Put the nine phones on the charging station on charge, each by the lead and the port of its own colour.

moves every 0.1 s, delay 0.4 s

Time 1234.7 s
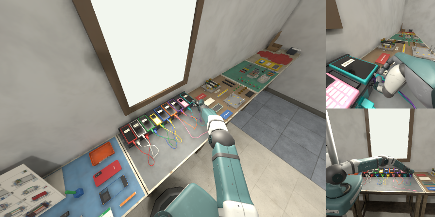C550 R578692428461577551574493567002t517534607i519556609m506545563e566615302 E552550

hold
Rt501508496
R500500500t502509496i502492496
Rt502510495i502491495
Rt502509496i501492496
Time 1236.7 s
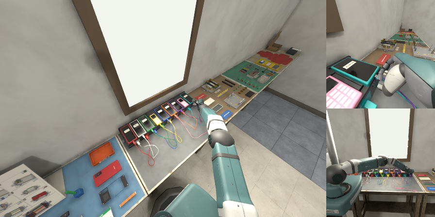C550 R577690428460576552575494566000t518540605i519552606m506545563e565615302 E552550

Rt500492500i499508499
Rt500489502i498513500m500501500
Rt500490500i499512500
Rt500494500i499507500
hold
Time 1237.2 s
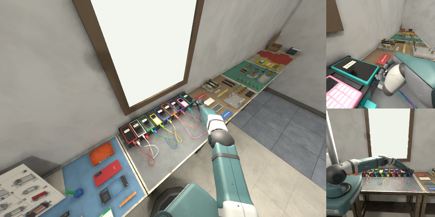C550 R577690428460576552575494566000t517537606i519554608m507543574e565615302 E552550

Rt500499500
hold
hold
R501499499501500500500
hold
hold
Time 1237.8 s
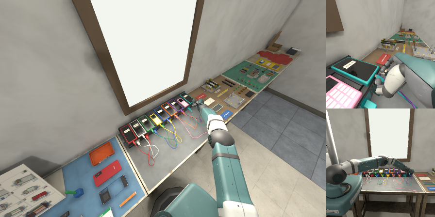C550 R577690428460576552575494566013t518527607i517566608m507544574e565615302 E552550

hold
R502506496500502502500
R505511492501504505500
R506513490502505506500
R505512491502504505500
R503508494501503503500
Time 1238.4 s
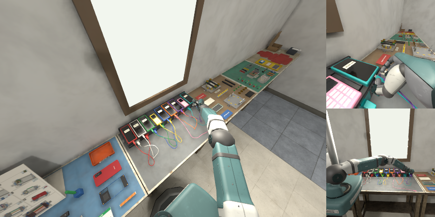C550 R577691427460575553576494565013t518527607i517566608m507544574e566614302 E552550

hold
hold
R501499500t500505500i501495500
hold
Ri500495500
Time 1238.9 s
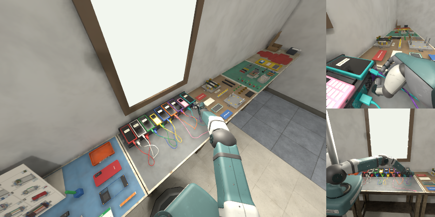C550 R579696424458571557580499560013t518527607i517566608m507544574e567613302 E552550

Rt500502500i500495500
Ri500495500
Rt500502500
Rt500503500i500498500
Rt500504500
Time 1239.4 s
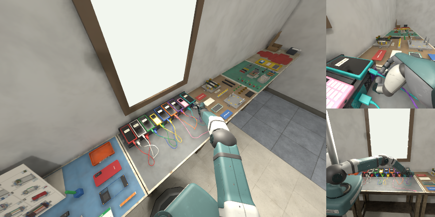C550 R579695424458571557580499560005t518532607i518560608m507544574e567613302 E552550

Rt500502500
Rt500500499i500497499
Rt500502500i500499500
Rt500501499i500498499
Rt500502500i500501500
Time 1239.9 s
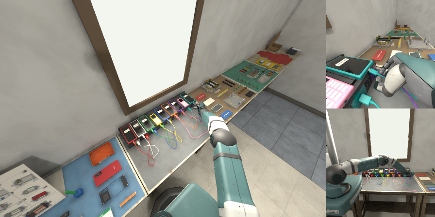C550 R579695424458571557580499560000t517536606i519555608m507544574e567613302 E552550

Rt500501500
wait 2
R500498500
R500497500
R500496501
R500495501
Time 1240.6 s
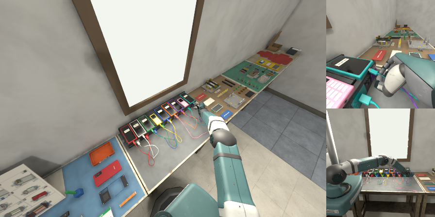C550 R579695424458571557580499560000t518538606i519556608m507544574e567613302 E552550

R500495501
R500495500
R499495500
R499496501
R499497501
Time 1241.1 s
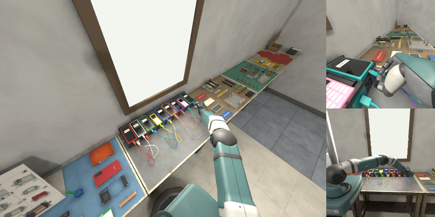C550 R579694424458571557580499560000t517538606i519556608m507544574e567612302 E552550

Rt501499500
R499500501i500500501
Rt502499500
hold
hold
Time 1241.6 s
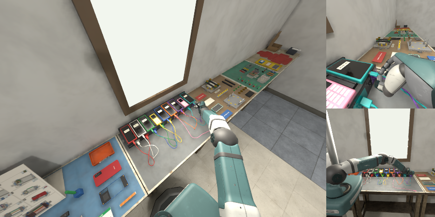C550 R579692424458571557580499560000t517538606i519556607m507544574e567611302 E552550

Rt501500501i499501501
hold
hold
Rt501499501
hold
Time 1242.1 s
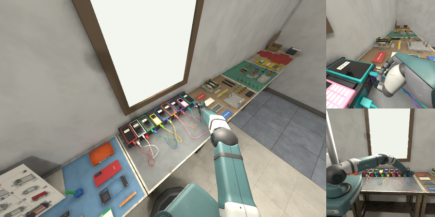C550 R579692425458571557580499560000t518538606i518556608m507544574e567611302 E552550

hold
hold
Rt501499502
Ri500500499
hold
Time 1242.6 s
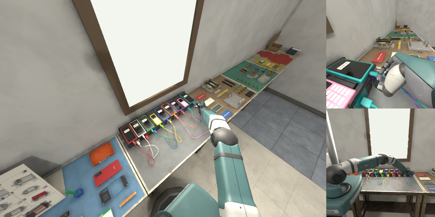C550 R579692425458571557580499560000t518538606i518557608m507544574e566611302 E552550

Rt501499501
hold
hold
hold
hold
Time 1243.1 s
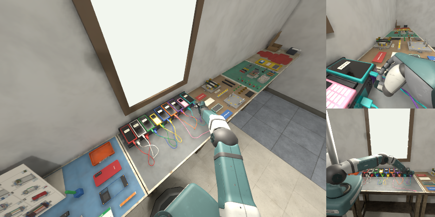C550 R579692425458571557580499560000t517537607i519557607m507544574e566611302 E552550

Rt501499500
R499500501
R498500502
R497500504500499500500t502500500
R497500504
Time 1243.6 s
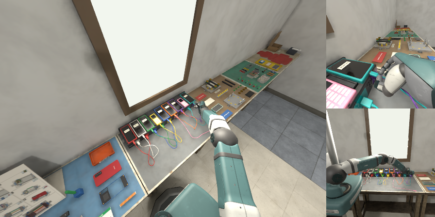C550 R579692425458571557580499560000t517537607i519557607m507544574e567611302 E552550

R496500505
R496501505500499500500t502503499i501497499
R496501505t502508497i501492496m500500497
R497500504t503512494i502487492
Rt504512495i503486492m500500497
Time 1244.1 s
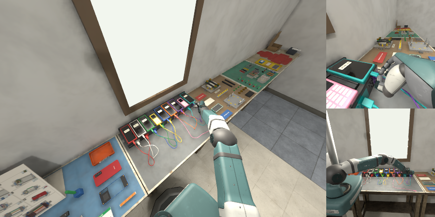C550 R578692426458571557579498561000t516537605i519557608m507544574e566612302 E552550

R496500502t504509496i502488493m500500497
Rt503506499i500491495m500500497
R496500502500499499500t503503500i501493496m500500497
Rt503501501i501494497m500500497
Rt502500502i499496498m500500497
